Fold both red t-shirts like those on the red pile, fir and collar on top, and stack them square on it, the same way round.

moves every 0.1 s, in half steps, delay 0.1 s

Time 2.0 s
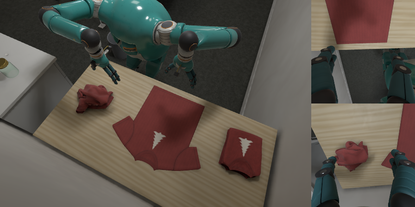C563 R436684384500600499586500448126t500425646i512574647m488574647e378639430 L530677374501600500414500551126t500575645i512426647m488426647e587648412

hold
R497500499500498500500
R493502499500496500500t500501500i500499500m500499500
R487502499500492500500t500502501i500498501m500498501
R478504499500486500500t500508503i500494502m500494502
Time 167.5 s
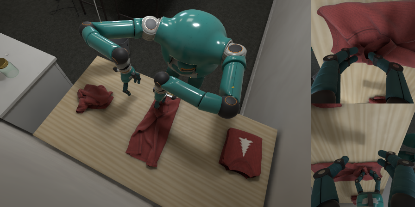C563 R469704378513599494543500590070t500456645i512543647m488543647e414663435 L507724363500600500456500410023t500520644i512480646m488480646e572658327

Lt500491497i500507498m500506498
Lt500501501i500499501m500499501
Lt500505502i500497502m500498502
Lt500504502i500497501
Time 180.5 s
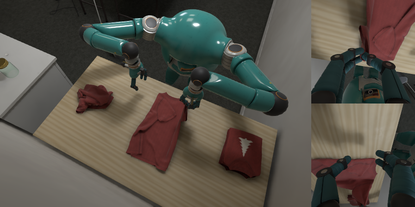C563 R478700383510599495544500590058t500463646i512537647m488538647e416660429 L541696348499600497405500531000t500505643i512494645m488493646e612649327

R461496522498500496500t500501500i500498500m500498500 L453496521496528502500
R468498516t500503500i500497500m500497500 L454498520496530502500
R474498516t500501500i500499500m500499500 L457500521496530502500
R478500514t500499500m500499500 L457506521496528500500
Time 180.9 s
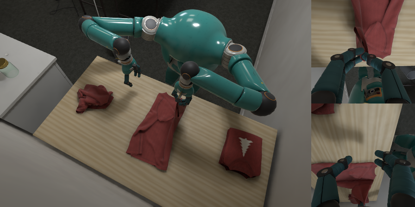C563 R470699387512599494544500590053t500465645i512535647m488535647e413659442 L530695352498600495414501552000t500505643i512494645m488493646e600647326

R480500513t500499500i500499500m500499500 L455512522494528501500
R482500513 L457520521494530501500
R485500511t500501500 L458524519494530501500
R489500509i500499500m500499500 L458528519494528501500
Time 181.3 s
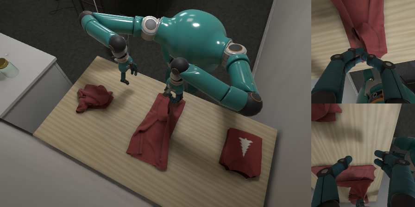C563 R465699390512599494544500590053t500465645i512534647m488534647e412657450 L519699357496599490430504571000t500505643i512494645m488493646e586649326

R490500507 L461530520494528501500
R492500506i500499500m500499500 L462532519494528501500
R496500502499500498500 L466534517494530501500
R498500501 L468536516493528499500
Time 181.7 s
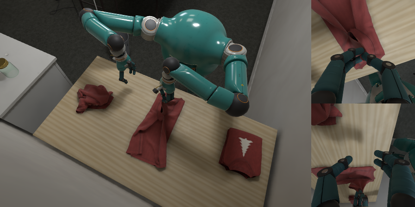C563 R464699392512599494544500590051t500465645i512534647m488534647e413657453 L512705361494599487445508583000t500505643i512494645m488493646e578652327

R500500500500500500500 L470540516491528500500e461512511
L471546513489528500500
L474546511491528500500
L478544510493524499500
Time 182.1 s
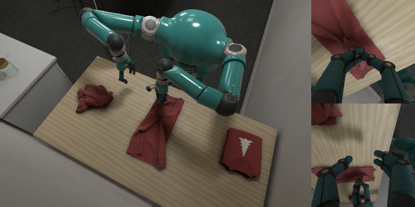C563 R464699392513599494544500590051t500465645i512534647m488534647e413656453 L505714363492598482464514592000t500505643i512494645m488493646e570655329

L482540508493520499500
L490528507494514501500
L495518502496508502500
L496508502
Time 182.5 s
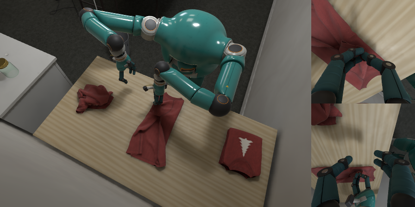C563 R464699392513599494544500590051t500465645i512534647m488534647e413656453 L502722365490597478477519595000t500505643i512494645m488493646e565660330

L498502501500502500500
hold
hold
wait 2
L500502500
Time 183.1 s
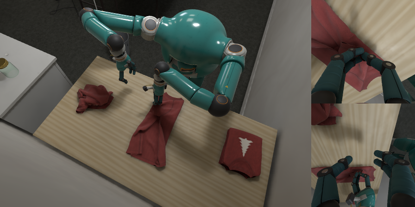C563 R464699392513599494544500590051t500465645i512534647m488534647e413656453 L501722365490597478478519596000t500505643i512494645m488493646e564660330

L500508500
L500516500
L500520500
L498520501
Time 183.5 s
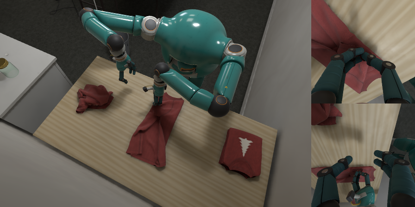C563 R464699392513599494544500590051t500465645i512534647m488534647e413656453 L501725365490597478478519596000t500505643i512494645m488493646e564662330

L498512501t500497499i500502499m500504498
L500504500t500504501i500497501m500499500
Lt500508502i500494501m500496501
Lt500509502i500494501m500495501
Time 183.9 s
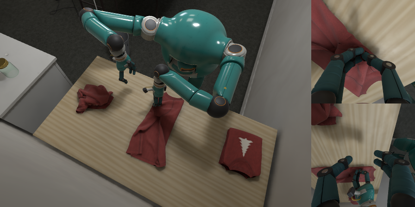C563 R464699392513599494544500590051t500465645i512534647m488534647e413656453 L501727365490597478478519596000t500506644i512492645m488492646e564663330

Lt500506502i500496501
Lt500505501i500495501m500495501
Lt500504500m500495500
hold
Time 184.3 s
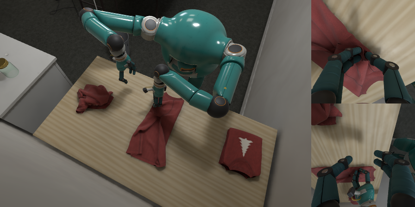C563 R464699392513599494544500590051t500465645i512534647m488534647e413656453 L501727365490597478478519596011t500515646i512486647m488487647e564663330

hold
Lt500504500i500496500m500496500
Lt500504500i500495500m500496500
hold
Lt500502500
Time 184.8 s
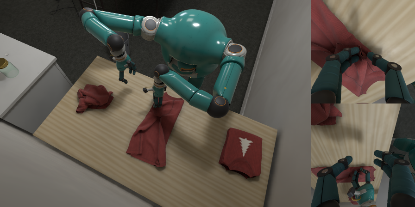C563 R464699392513599494544500590051t500465645i512534647m488534647e413656453 L501727365490597478478519596020t500519645i512482647m488482647e564663330

Lt500504500i500496500m500496500
L500494500t500505500i500496500m500495500
L500488500m500496500
L500478500t500505500i500495500m500495500
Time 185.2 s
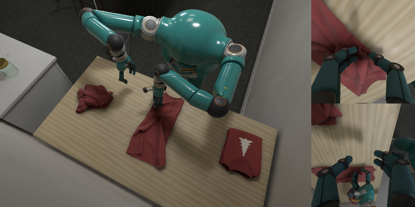C563 R464699392513599494544500590051t500465645i512534647m488534647e413656453 L501726365489597478478519596030t500524645i512477647m488477647e564663330

L500474500
L500482500
hold
hold
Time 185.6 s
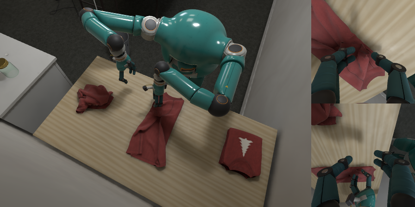C563 R464699392513599494544500590051t500465645i512534647m488534647e413656453 L501722365490597478478519596038t500528645i512473647m488473647e564660330

hold
L501494497500498500500m500499500
L502484495t500502500i500498500m500498500
L503470488501496502500
L504458481501494502500t500503500i500497500m500497500
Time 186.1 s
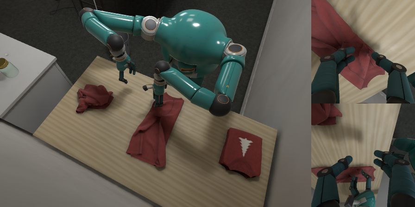C563 R464699392513599494544500590051t500465645i512534647m488534647e413656453 L502719364490597478477519595040t500529646i512472647m488472647e565659330

L509456472501490502500
L512458462502486504500t500502500m500498500
L514468452502480504500
L514478443502476505500t500501500i500499500m500499500
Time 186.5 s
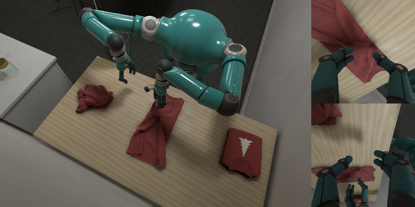C563 R464699392513599494544500590051t500465645i512534647m488534647e413656453 L504710357489597478468517593045t500532646i512470647m488470647e571655328

L517484435502474505500m500499500e549492487
L518484428502472505500t500501500i500498500m500498500
L519486424502472505500m500499500
L518490422503472507500t500501500m500499500
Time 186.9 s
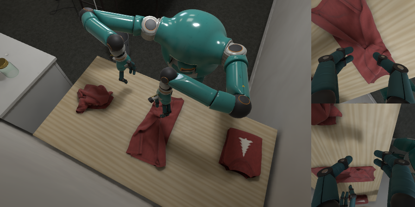C563 R464699392513599494544500590051t500465645i512534647m488534647e413656453 L508706342490597478449514585047t500533646i512469647m488469647e581653326

L517492420503474507500
L514494419502474505500t500501500m500499500
L512494418502472505500
L510496419502472505500
